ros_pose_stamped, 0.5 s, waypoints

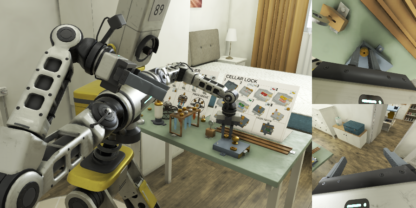R 251 -295 492, 90 13 -42, 24 -95 22, 110. L 349 473 40, 0 0 -100, 100 5 -1, 24. Base. Camera 409 -784 652, -31 89 -34, 95 33 0
right_pose: {position: {x: 0.2511, y: -0.2949, z: 0.4919}, orientation: {x: 0.825, y: 0.163, z: 0.540, w: 0.026}}
right_gripper: {position: 0.1100}
left_pose: {position: {x: 0.3486, y: 0.4726, z: 0.0402}, orientation: {x: -0.689, y: -0.725, z: 0.002, w: 0.001}}
left_gripper: {position: 0.0240}
base: {forward: 0.0000, left: 0.0000, turn_left: 0.000}

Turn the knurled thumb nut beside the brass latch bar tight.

right_pose: {position: {x: 0.2517, y: -0.2944, z: 0.4915}, orientation: {x: 0.825, y: 0.164, z: 0.540, w: 0.026}}
left_pose: {position: {x: 0.3501, y: 0.4740, z: 0.0398}, orientation: {x: -0.976, y: -0.218, z: 0.001, w: 0.000}}
left_gripper: {position: 0.0130}
base: {forward: 0.0006, left: 0.0001, turn_left: 0.000}
